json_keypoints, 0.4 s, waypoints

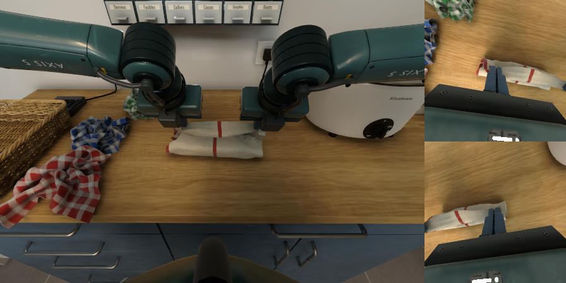R 452 -109 1009, 54 -2 -84, -5 -100 0, 2. L 461 74 1009, 54 -2 -84, -5 -100 0, 2. Base. Head 0 42. Camera 113 0 1259, 74 0 -67, 0 -100 0
{"right": {"points": [386.8, -106.6, 1109.8, 452.6, -98.6, 1009.2, 451.5, -120.1, 1009.2]}, "left": {"points": [397.0, 76.5, 1110.6, 460.9, 62.8, 1009.4, 462.0, 84.5, 1009.5]}, "base": [0.0, 0.0, 0.000], "head": [0.001, 0.733]}

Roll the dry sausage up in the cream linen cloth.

{"right": {"points": [345.4, -106.2, 1074.2, 423.0, -99.7, 982.4, 422.1, -119.7, 982.3]}, "left": {"points": [355.1, 76.6, 1074.7, 431.0, 63.2, 982.2, 431.9, 83.2, 982.2]}, "base": [0.0, -0.1, 0.000]}
